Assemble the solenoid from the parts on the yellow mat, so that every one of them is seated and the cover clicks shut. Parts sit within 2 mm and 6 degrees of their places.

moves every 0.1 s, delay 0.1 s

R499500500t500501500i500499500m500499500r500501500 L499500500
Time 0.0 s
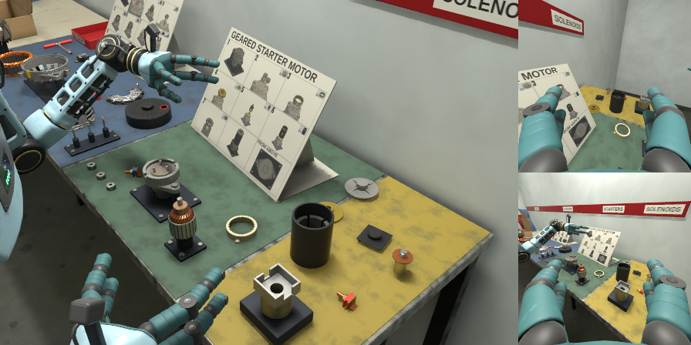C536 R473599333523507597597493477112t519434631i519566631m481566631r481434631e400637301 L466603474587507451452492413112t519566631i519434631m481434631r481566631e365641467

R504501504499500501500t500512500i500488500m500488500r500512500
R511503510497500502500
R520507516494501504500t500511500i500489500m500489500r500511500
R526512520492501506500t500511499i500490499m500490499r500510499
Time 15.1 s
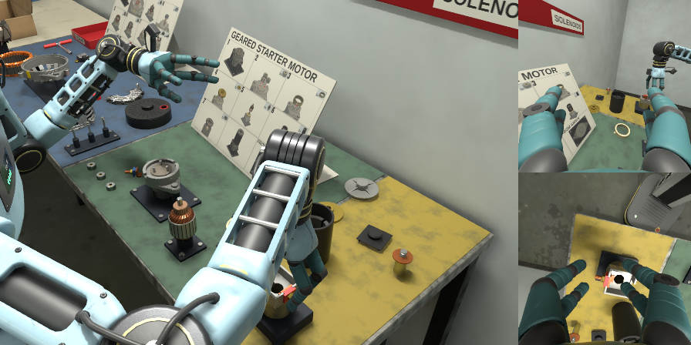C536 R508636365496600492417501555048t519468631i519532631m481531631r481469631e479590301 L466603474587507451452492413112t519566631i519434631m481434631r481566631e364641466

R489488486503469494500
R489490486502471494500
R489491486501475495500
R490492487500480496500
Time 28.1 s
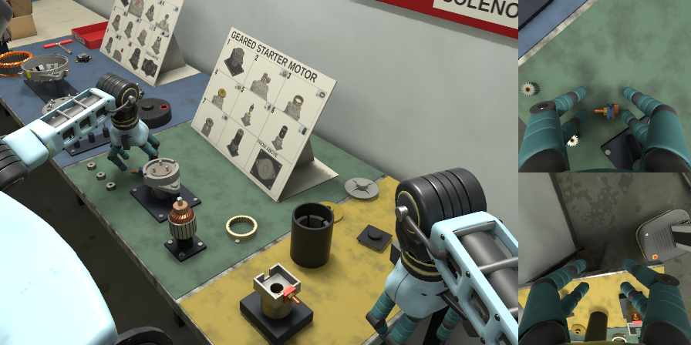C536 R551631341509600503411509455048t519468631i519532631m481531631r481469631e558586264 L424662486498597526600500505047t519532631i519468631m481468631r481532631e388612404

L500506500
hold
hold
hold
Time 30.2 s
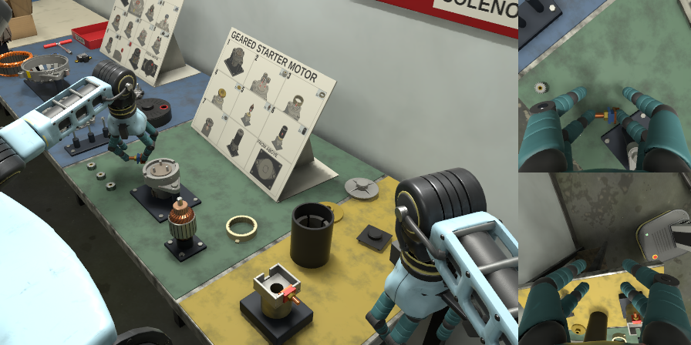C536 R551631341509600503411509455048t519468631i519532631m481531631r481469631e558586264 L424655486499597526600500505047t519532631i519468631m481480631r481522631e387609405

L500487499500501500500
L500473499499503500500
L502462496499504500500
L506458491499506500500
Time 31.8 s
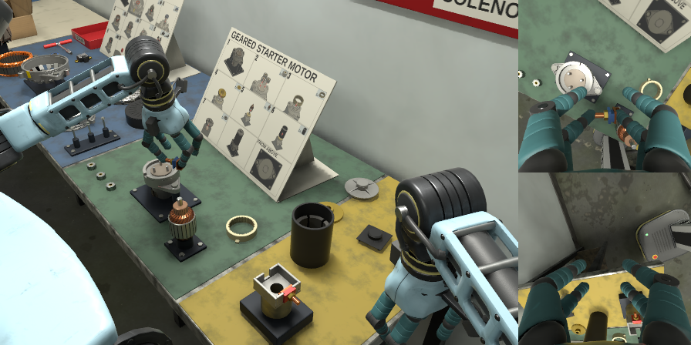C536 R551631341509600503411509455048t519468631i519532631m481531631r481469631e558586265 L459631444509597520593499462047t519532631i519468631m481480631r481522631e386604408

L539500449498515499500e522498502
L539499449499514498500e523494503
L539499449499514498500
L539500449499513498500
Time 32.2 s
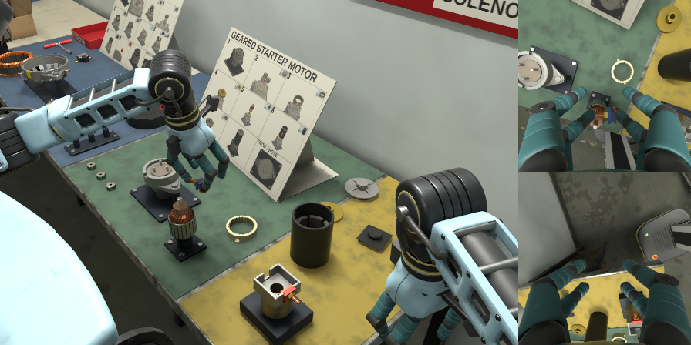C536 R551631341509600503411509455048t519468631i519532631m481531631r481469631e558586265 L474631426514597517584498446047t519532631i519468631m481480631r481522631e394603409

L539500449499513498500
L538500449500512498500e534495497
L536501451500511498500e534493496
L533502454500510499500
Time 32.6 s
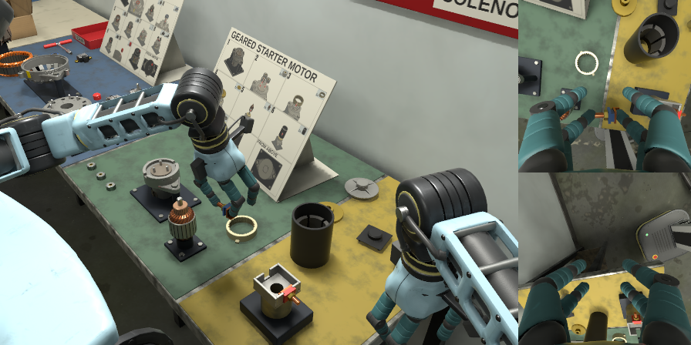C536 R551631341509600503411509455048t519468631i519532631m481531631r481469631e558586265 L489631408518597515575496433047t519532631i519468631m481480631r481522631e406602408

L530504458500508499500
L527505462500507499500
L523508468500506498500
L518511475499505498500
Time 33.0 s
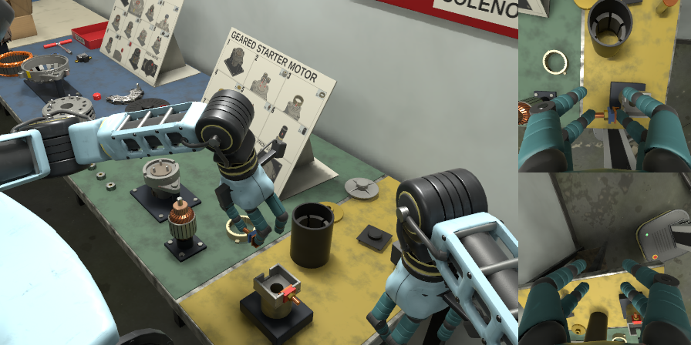C536 R551631341509600503411509455048t519468631i519532631m481531631r481469631e558586265 L501633393520597513567496426047t519532631i519468631m481480631r481522631e418601405

L511516483
L505518491500502499500
L500516497
L499511499
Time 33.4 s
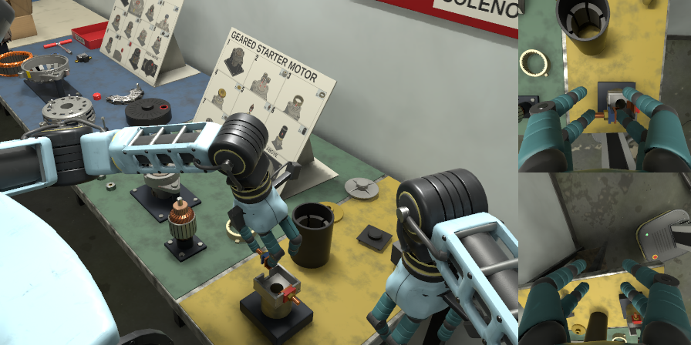C536 R551631341509600503411509455048t519468631i519532631m481531631r481469631e558586265 L505639387521597512564496424047t519532631i519468631m481480631r481522631e422603403

L498506500
L499503500
hold
hold
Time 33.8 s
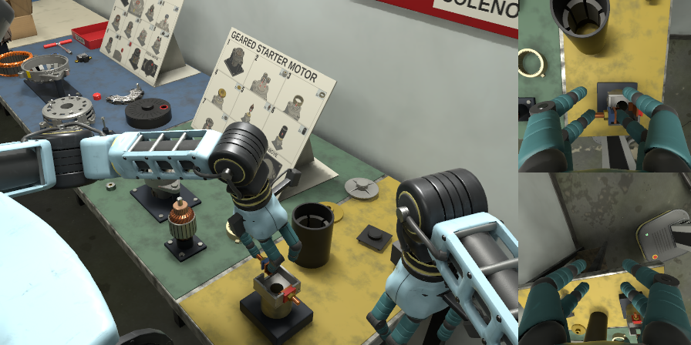C536 R551631341509600503411509455048t519468631i519532631m481531631r481469631e558586265 L505641387522597512564496423047t519532631i519468631m481480631r481522631e422605402

L498500500
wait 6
L498499500
hold
hold
L498500500
hold
hold
L498501500499500500500
L498502500499500499500
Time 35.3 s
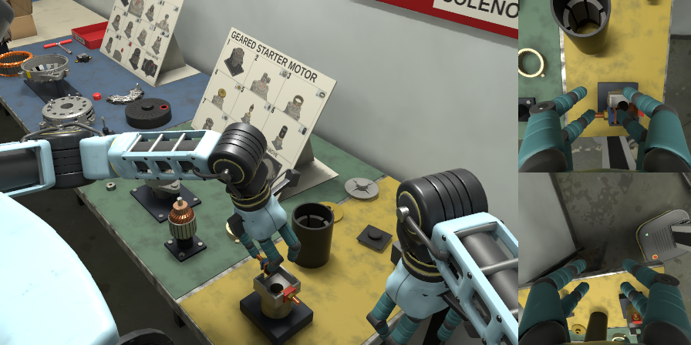C536 R551631341509600503411509455048t519468631i519532631m481531631r481469631e558586265 L505641388522597512564495423047t519532631i519468631m481480631r481522631e421605402

L498503500
L498504500
L499506500
L499508500
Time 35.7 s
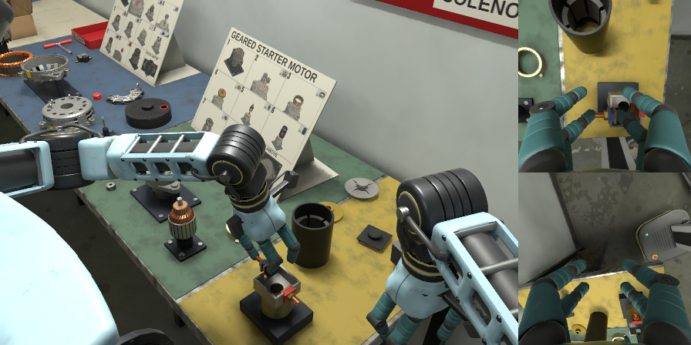C536 R551631341509600503411509455048t519468631i519532631m481531631r481469631e558586265 L505643388522597512564494424047t519532631i519468631m481480631r481522631e421606402

L499506500
L498503500
hold
hold
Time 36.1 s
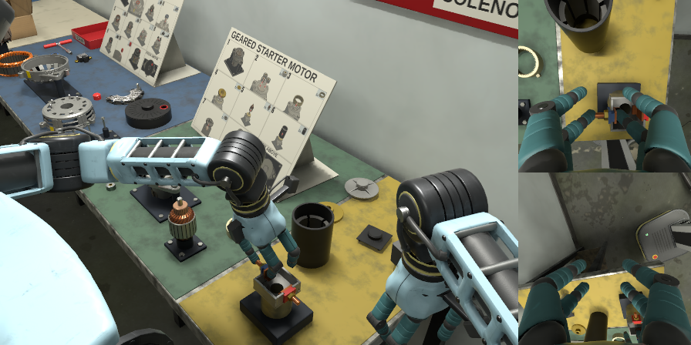C536 R551631341509600503411509455048t519468631i519532631m481531631r481469631e558586265 L505645388522597511564494424047t519532631i519468631m481480630r481523631e420606402

hold
L499503500
L499506500
L499507499
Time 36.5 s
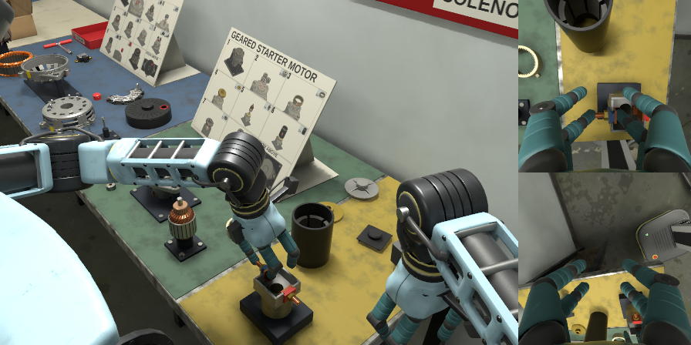C536 R551631341509600503411509455048t519468631i519532631m481531631r481469631e558586265 L505646388522597512564494424047t519532631i519468631m481480630r481522631e420607402

L498505499
L498503499
hold
hold
Lm500488500r500512500
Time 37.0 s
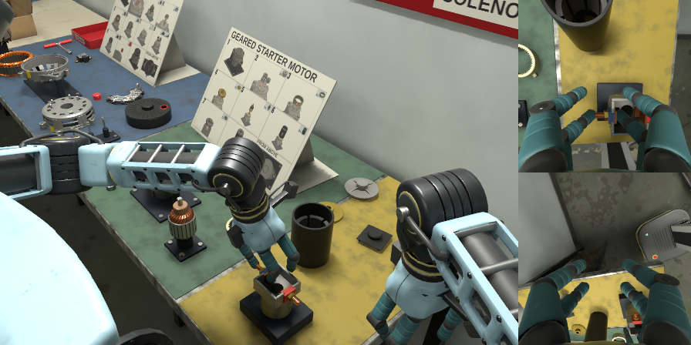C536 R551631341509600503411509455048t519468631i519532631m481531631r481469631e558586265 L505647388522597512564494424047t519532631i519468631m481480630r481522631e420607402

hold
L499500500m500488500r500513500
Lm500491500
Lm500498500r500501500
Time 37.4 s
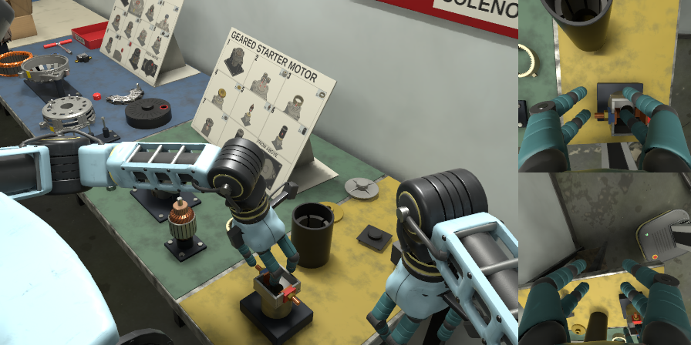C536 R551631341509600503411509455048t519468631i519532631m481531631r481469631e558586265 L505648388522597511564494424047t519532631i519468631m481470630r481532631e420607402

Lr500498500
Lm500502500r500497500
hold
Lm500501501
Lr500499500
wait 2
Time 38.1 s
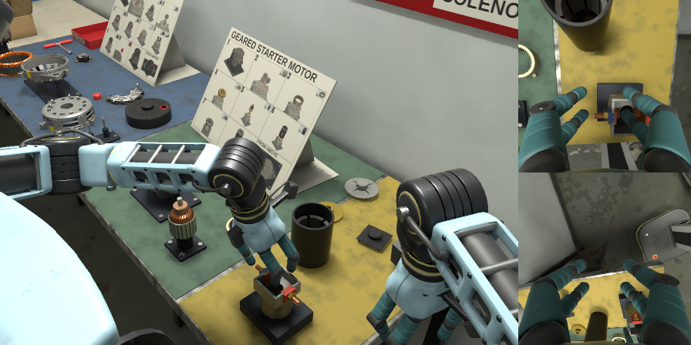C536 R551631341509600503411509455048t519468631i519532631m481531631r481469631e558586265 L505648388522597512564494424047t519532631i519468631m481468631r481532631e420607402

R502497509501495499500t500512500i500488500m500489500r500512500 L498489501
R506496519501489498500 L497478505
R509498528502482497500t500512500i500487500m500488500r500512500 L493473515501499499500e496492505
R511502533502477496500t500504499i500494498m500495499r500505499 L489475526503498498500
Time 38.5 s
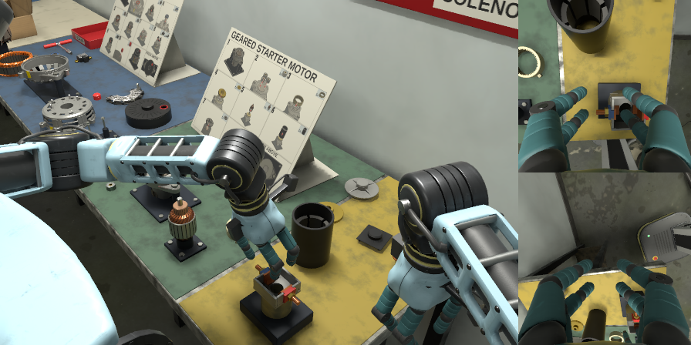C536 R553630345509599504415510448029t519478631i519523631m481523631r481478631e559586267 L504643389523597512564494424047t519532631i519468631m481469631r481532631e420606402

R512504536503471494500t500513495i500480492m500480493r500520493 L485480536505497497500
R512505536503467493500t500504499i500494499m500496499r500505499 L483484543507496496500
R511505536503465492500t500512495i500481492m500482492r500518492 L481487549508496494500
R511505535502464491500t500495502i500506503m500506503r500495503 L479490552509495493500
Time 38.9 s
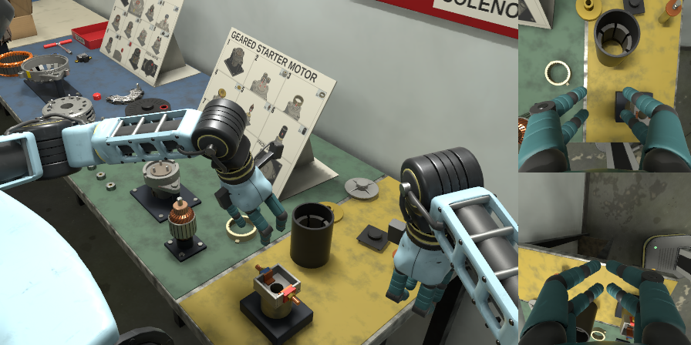C536 R558632359513599511441516421006t519487629i519510628m481511628r481490628e559588276 L499636402526595519567496426047t519532631i519468631m481469631r481532631e414603406

R510504535502464489500t500495503i500508504r500492504 L479492554510495493500
R510504534502464489500r500490504 L479493553510495493500
R509503533502464488500i500506502 L480494551509495493500
R508504532501465488500m500502501 L481495547508495493500
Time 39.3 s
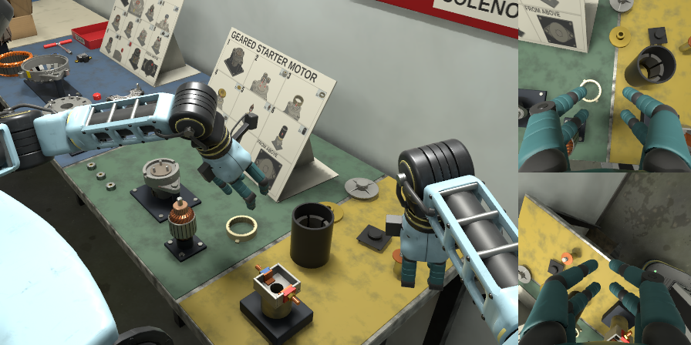C536 R562634372517597519483522404015t519483631i519514631m481515630r481485631e558589284 L492633422533589531571499430047t519532631i519468631m481469631r481532631e401601409

R507504533501465486500 L482495543507496494500
R507504533501465486500 L484495539506497496500
R506505534500465485500 L486496534505498497500
R506506534500466485500 L489497528504499497500
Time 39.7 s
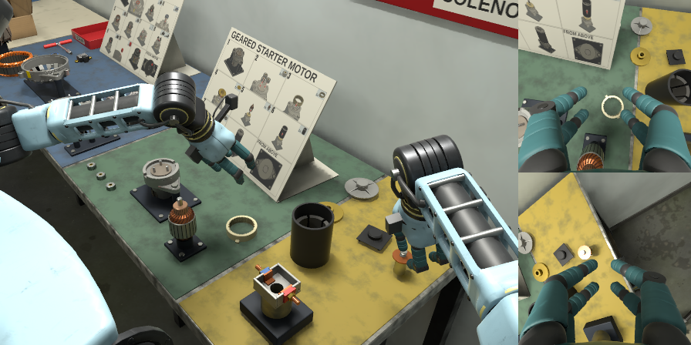C536 R565635384522593528530521407017t519483631i519516631m481516631r481484631e557590291 L486631438537584540574499433047t519532631i519468631m481469631r481532631e391600410

R506507535499467484500 L493497518
R506508535499469484500 L496498508501499499500
R506510533499472485500
R505512529499476487500
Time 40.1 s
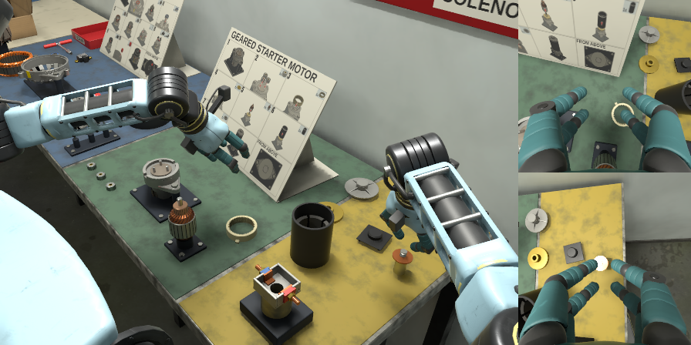C536 R567638398526590536567510427017t519483631i519516631m481516631r481484631e554590300 L484631445538582542575499434047t519532631i519468631m481469631r481532631e388599410

R503515521500482490500
R501517512500488493500
R500515505
R500511500501498498500 L500499498
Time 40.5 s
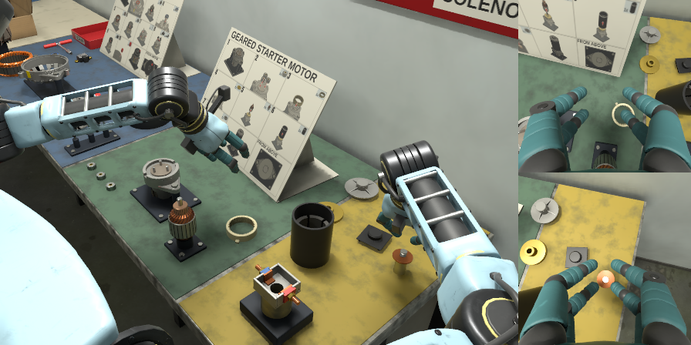C536 R569644405528587540582501443017t519483631i519516631m481516631r481484631e551592306 L484631445538582543575500434047t519532631i519468631m481469631r481532631e388599410

R500506499
R500504498
R499501499
R499500499
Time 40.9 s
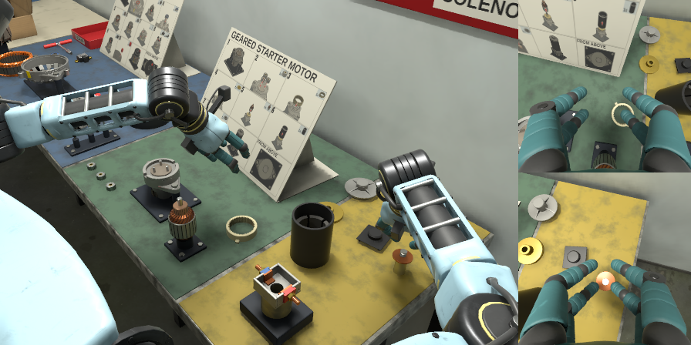C536 R569647405528587541582500443017t519483631i519516631m481516631r481484631e551593306 L484630445538582543575500434047t519532631i519468631m481469631r481532631e388599410

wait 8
L500499498
hold
hold
hold
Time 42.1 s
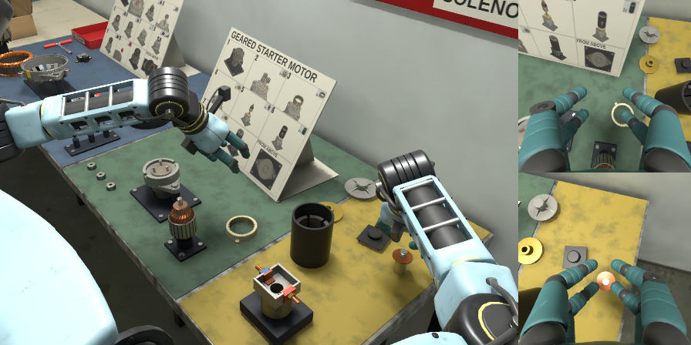C536 R569647406528587541582500443017t519483631i519516631m481516631r481484631e551593306 L484630445538582543575500434047t519532631i519468631m481469631r481532631e388599410

R500504499
R501509500
R502512500499500500500
R502511500
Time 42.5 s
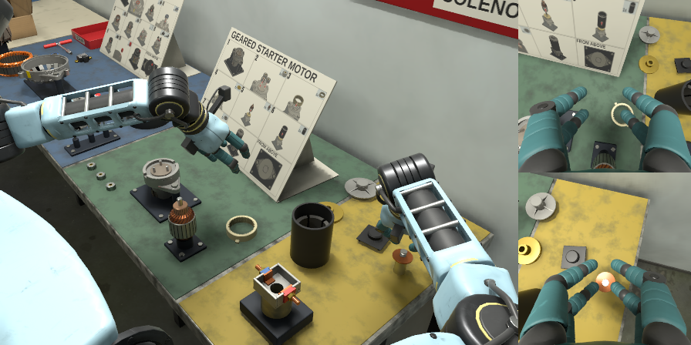C536 R569649406528587541582500443017t519483631i519516631m481516631r481484631e551594306 L484630444538582543575500434047t519532631i519468631m481469631r481532631e388599410

R501510500
R500509500
R500507500
R500506500
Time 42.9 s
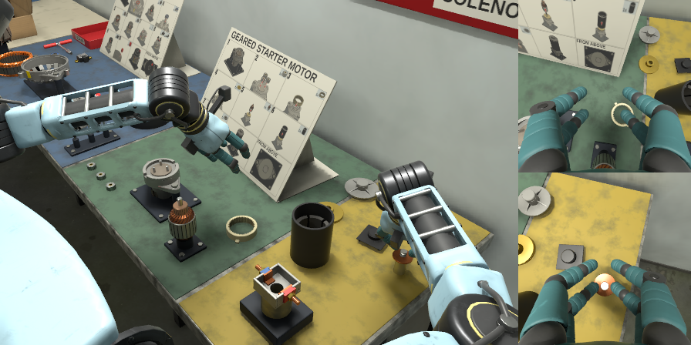C536 R570653406528587541582500443017t519483631i519516631m481516631r481484631e550595307 L484630445538582543575500434047t519532631i519468631m481469631r481532631e388599410

hold
hold
hold
Rm500496500r500513497
Rm500487497
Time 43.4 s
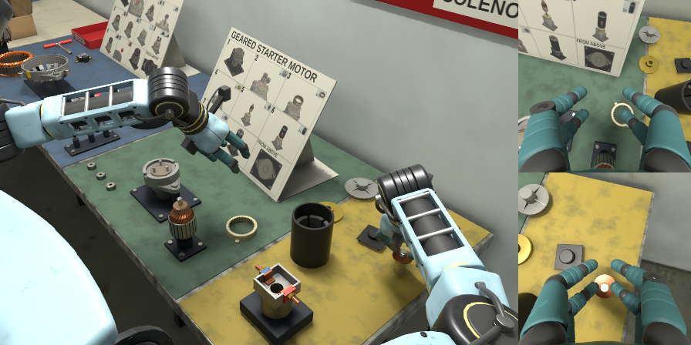C536 R570654406528587541582500443017t519483631i519516631m481516631r481484631e549596308 L484630444538582543575500434047t519532631i519468631m481469631r481532631e388599410

Rr500513497
Rr500513496
Rr500514494
Rr500514494
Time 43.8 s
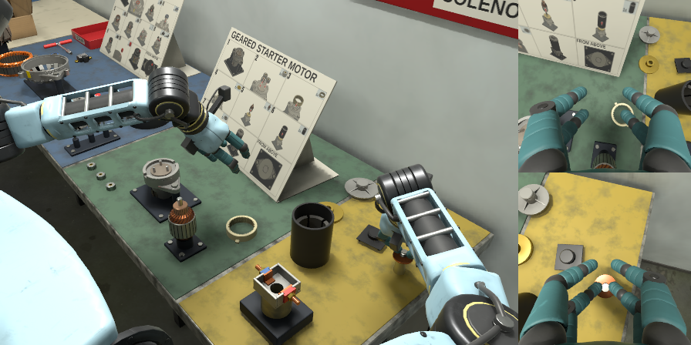C536 R570654406528587541582500443017t519483631i519516631m481513631r481489631e549596308 L484630445538582543575500434047t519532631i519468631m481469631r481532631e388599410

hold
R500500499m500489496
hold
hold
R500492499
